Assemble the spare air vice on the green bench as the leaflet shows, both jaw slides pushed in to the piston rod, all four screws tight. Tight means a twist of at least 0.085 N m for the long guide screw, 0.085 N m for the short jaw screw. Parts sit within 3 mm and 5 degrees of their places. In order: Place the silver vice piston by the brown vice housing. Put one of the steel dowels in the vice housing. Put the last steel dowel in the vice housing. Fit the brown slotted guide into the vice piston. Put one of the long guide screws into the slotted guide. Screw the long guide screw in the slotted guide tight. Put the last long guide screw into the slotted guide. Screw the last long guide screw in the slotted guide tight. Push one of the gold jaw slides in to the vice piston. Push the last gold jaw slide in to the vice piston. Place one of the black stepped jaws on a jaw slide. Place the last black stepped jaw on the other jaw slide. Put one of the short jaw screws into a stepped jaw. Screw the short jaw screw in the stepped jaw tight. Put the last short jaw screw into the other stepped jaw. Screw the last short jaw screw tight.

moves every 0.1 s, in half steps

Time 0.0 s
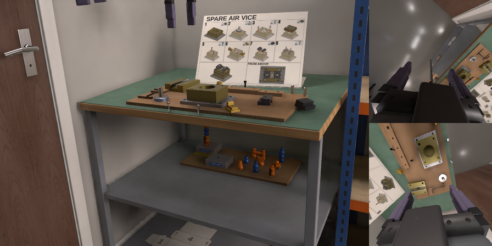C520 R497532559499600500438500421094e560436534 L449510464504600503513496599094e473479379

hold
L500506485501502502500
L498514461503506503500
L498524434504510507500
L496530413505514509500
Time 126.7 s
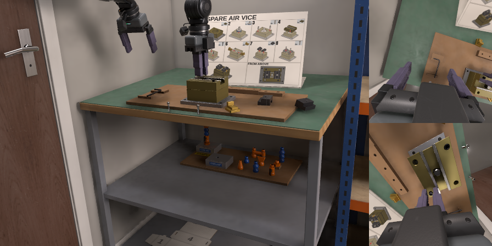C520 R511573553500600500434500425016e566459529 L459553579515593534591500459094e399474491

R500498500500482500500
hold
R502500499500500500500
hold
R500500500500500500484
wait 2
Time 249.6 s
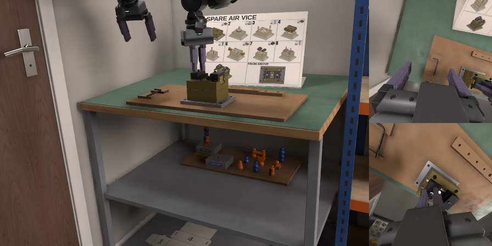C520 R508567544501600500593499536016e551491473 L459543579516593534591500459094e398472490

R498500501498392501500
R501500502498394501500e529490553
R501500502498392501500
R503500501498392501500
R502500499498394501500
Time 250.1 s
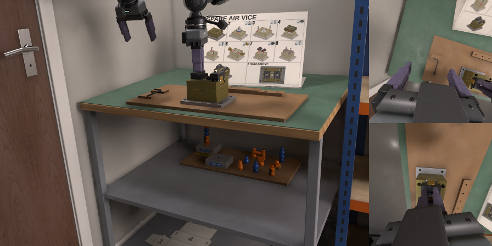C520 R508567545500600500517500599016e560488487 L459543579516593534591500459094e398472490

R500500500500392500500
R500500500500392500500
R500500500498394501500
R500500500498392501500
R500500500500392500500
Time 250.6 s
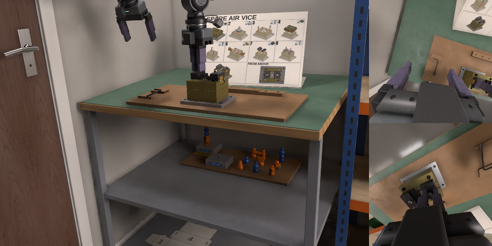C520 R509567545501600500424500565016e568480502 L459543579516593534591500459094e398472489

R500500500500392500500
R500498500498392501500
R499498503498392501500
R498500501500392500500
R500500500500392500500
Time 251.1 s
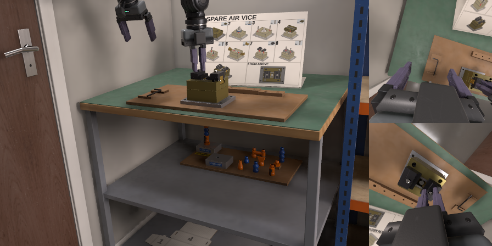C520 R509567544501600500405501468016e571470515 L459543579516593534591500459094e398472489

R500498500498392501500
R500498500498392501500
R498500501500392500500
R500500500500392500500
R500500500498392501500
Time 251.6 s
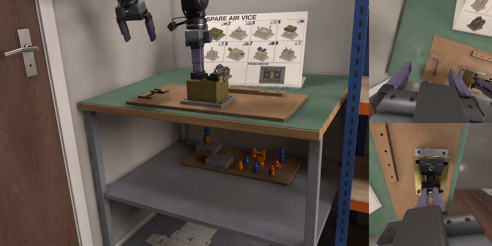C520 R509567544501600500479500402016e570460526 L459543579515593534591500459094e398472489

R500500500498396501500
R500500500500432500500
hold
hold
hold
